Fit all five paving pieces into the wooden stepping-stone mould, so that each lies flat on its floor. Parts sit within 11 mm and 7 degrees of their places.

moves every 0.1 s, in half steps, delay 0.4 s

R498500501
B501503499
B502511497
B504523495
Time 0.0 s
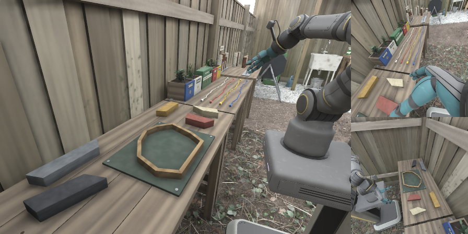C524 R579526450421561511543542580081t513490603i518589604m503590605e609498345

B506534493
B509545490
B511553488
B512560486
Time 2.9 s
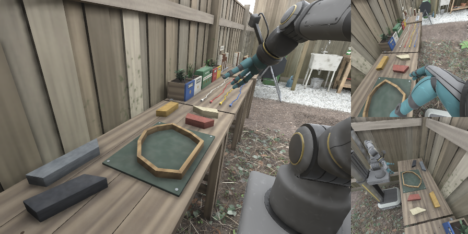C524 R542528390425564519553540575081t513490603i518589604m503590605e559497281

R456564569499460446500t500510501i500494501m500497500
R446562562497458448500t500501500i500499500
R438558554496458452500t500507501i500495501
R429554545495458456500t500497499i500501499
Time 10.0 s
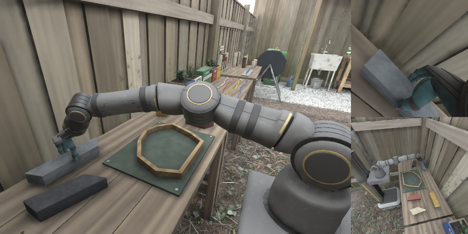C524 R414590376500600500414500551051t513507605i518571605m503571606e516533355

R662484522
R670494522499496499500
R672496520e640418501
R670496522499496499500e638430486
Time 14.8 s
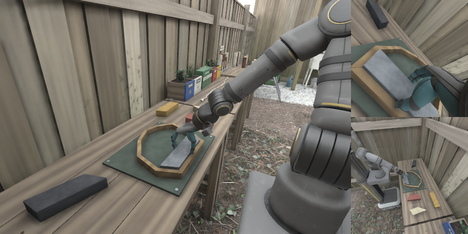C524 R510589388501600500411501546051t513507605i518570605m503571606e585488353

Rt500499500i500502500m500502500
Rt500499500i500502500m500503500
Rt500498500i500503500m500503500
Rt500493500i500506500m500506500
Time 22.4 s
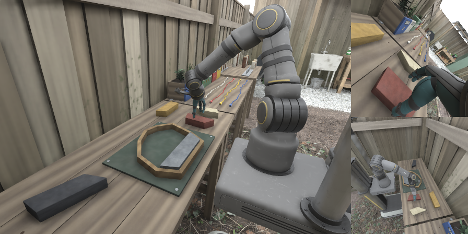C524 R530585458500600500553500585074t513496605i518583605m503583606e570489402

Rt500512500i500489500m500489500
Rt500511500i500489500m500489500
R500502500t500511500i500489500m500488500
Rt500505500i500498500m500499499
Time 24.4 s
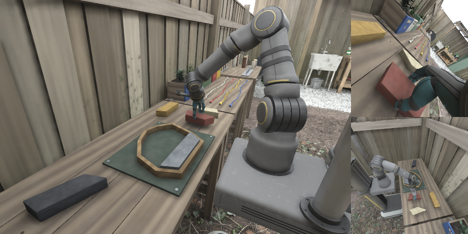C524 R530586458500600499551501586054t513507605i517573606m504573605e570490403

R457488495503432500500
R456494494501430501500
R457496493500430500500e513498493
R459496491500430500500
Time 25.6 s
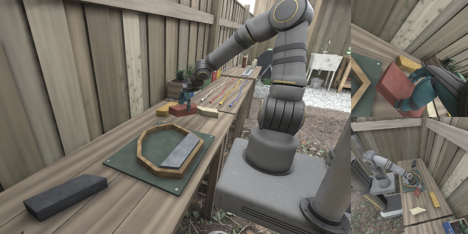C524 R513575454500600499450501587054t513507605i517573606m504573605e577483391

R478494468501428501500
R481494465500428500500
R482496461500428500500
R485496458500430500500t501533493i500478497m500487498
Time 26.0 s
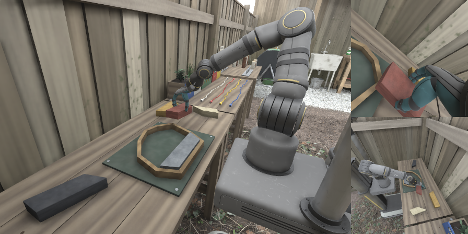C524 R508575450500600500420500560054t513506605i517573606m504573605e589490402

R485496455500430500500
R489496454500430500500
R489496451500428500500e497578544
R490496449499428501500
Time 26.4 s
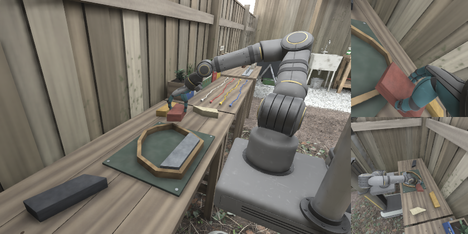C524 R505575445500600500404500528054t513506605i517573606m504573605e601505414

R492498448500428500500
R494498448500430500500
R496500449500432500500
R496504455500440500500
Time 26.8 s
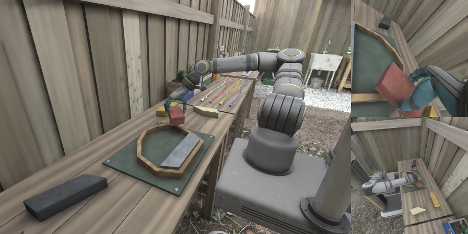C524 R503575437500600500401500483054t513507605i518572606m503573606e603518422

R498508465500448500500
R498508476500464500500
R498506487500478500500
hold
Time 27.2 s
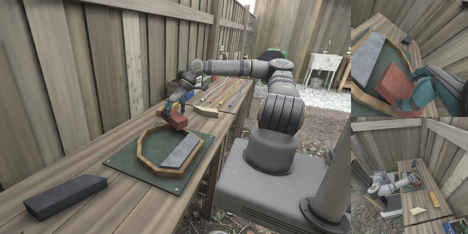C524 R502575428500600500416500445054t513507605i518572606m503573606e599527428

R500498497
hold
hold
hold
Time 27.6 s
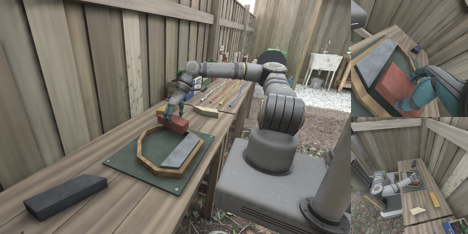C524 R502577424500600500429500429054t512507605i518572606m503573606e595531430

R500502500
R501510499501502501500
R501522499501504501500
R503528500
R504532504e506520503
R506532506500500500500
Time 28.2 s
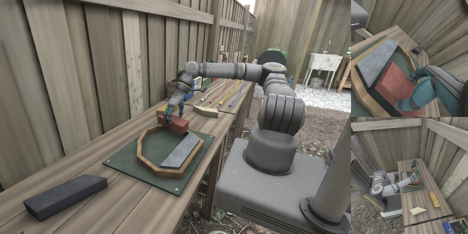C524 R502577424500600500430500429054t512507605i518572606m503573606e595531430

R507530507
R506528506
R503522503
R501516501t503533493
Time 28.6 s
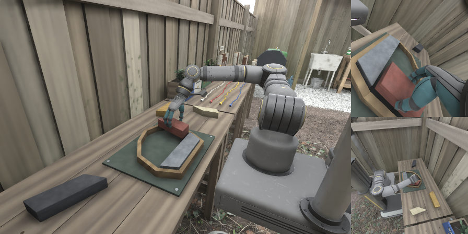C524 R502581424500600501428500430054t512507605i518572606m503573606e596533430

R500508500
R500504500
R500502500
hold
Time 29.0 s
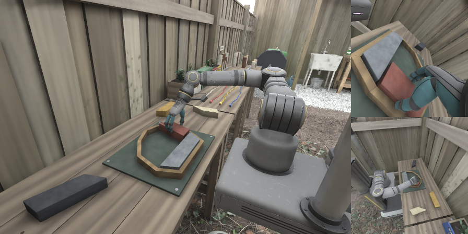C524 R503588425500600501428500430054t513507605i518573606m503573606e596536431

hold
R499504501t502526496i499483498m500490499
R499502501t501509500i500494500m500497500
Rt500499500i500501500m500501500
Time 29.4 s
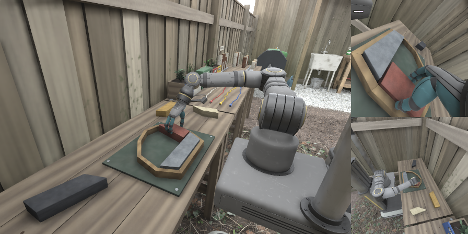C524 R503589425500600501429501430054t513506605i518572606m503573606e596536431

Rt500499500i500501500m500501500
Rt500498500i500502500m500502500
Rt500498500i500502500m500502500
Rt500494500i500505500m500505500
Rm500504500
R500498500t500497500i500499500m500500499
R500490500m500498500
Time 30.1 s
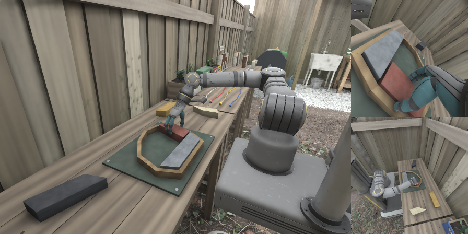C524 R503589425500600501429501430059t513504605i518575606m503575606e596536431

R499474501
R497454506500504500500t500502500i500499500m500499500
R492438520502512504500t500499500i500504500m500503500
R484430540506524508500
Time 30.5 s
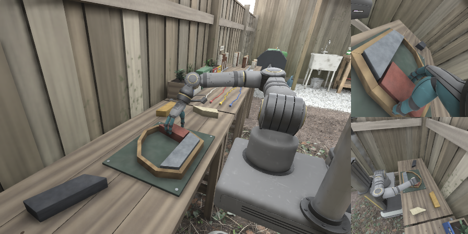C524 R503589425500600501429501430066t513499605i518578606m503578605e596536431

R478436564510538518500
R474452586516550526500e529482484
R473470601521560533500e538490481
R474486611524562539500
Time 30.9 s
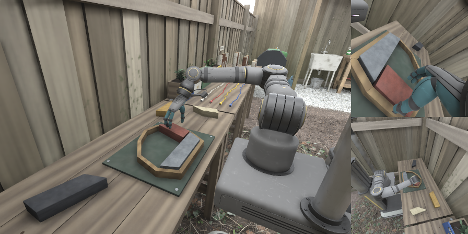C524 R503583426499600501427500432064t513500605i518576606m503577605e596533430

R477494617522564540500
R483500619518564539500
R486502622512564534500
R490504623504564528500
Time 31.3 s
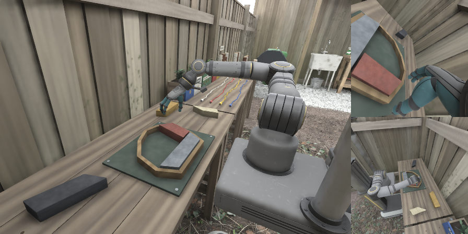C524 R498574439488599510412495452069t513499605i518580606m503580606e600530428

R493508626496562521500
R498514630489562517500e434438500
R499520629483558509500e427464510
R499526623476552499500
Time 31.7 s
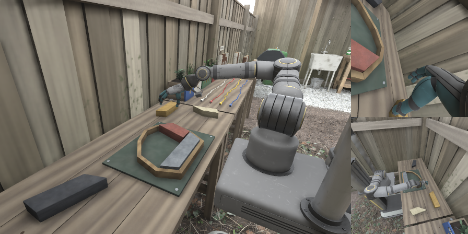C524 R494574461474592529403476490069t513499605i518580606m503580606e604526425

R497532605467542488500
R493538579461528480500
R490538551458516474500
R488534530461506474500
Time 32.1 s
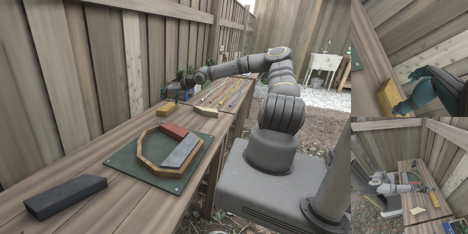C524 R494576483477592531408469525069t513499605i518580606m503580606e595517425

R488526516468502478500
R492516509478500485500
R494508503
hold
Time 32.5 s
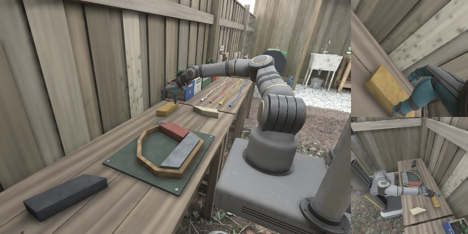C524 R493582495491599513411486544069t513499605i518580606m503580606e584525431

R500502500499500499500
R500500500
hold
hold
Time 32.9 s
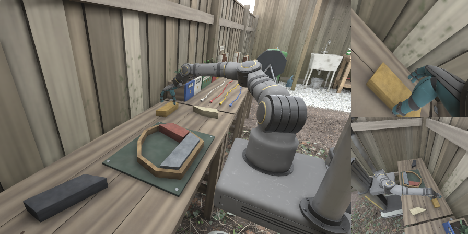C524 R492585496500600501411499545069t513499605i518580606m503580606e574531433

R499500499
R499504499
R499512499
R499522499
R499530499
R499532499t500501500i499498500m500498500
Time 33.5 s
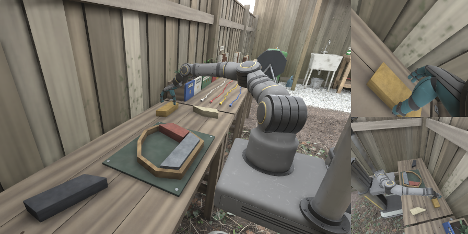C524 R492585496500600500411500545069t513499605i518580606m503580606e573531433

R499524499t500507500i499493500m500492500
R499514501t500511500i500489500m500489500
Rt500510500i500489500m500488500
R500502500t500510500i500490500m500488500
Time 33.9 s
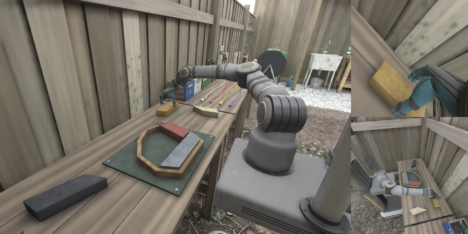C524 R492588496500600500411500545069t513499605i518580606m503580606e573532433

Rt500503500i500498500m500499500
Rt501516498i500491499m500496498
Rt502529495i499484497m500492497
Rt502532493i499480496m500489497
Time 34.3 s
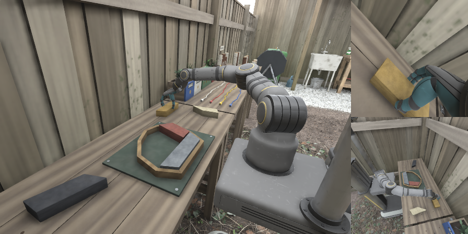C524 R492591496500600500411500545052t513506605i518571606m503571606e573533434

Rt502533492i499477495m500486497
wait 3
R500494500
R500484500
R500460497
R500436494499498501500
R499416477501488501500e518470492
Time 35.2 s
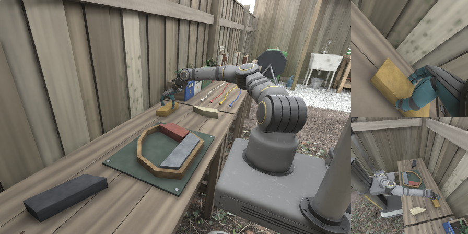C524 R492591496500600500411500545048t513509605i517569605m503569605e573533434

R500410456500478500500
R500426425500464500500
R500448398500452500500
R500472376500444500500
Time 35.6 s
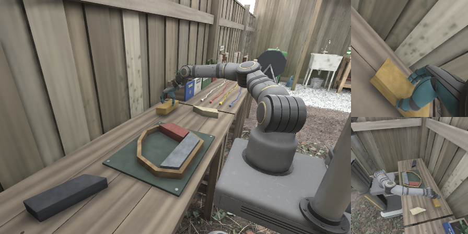C524 R492586496500600500411500545048t513508605i517569605m503569605e573531433

R501486360500442500500e558496492
R499492353500440500500e551502493
R499496350499440501500
R501496351499440501500
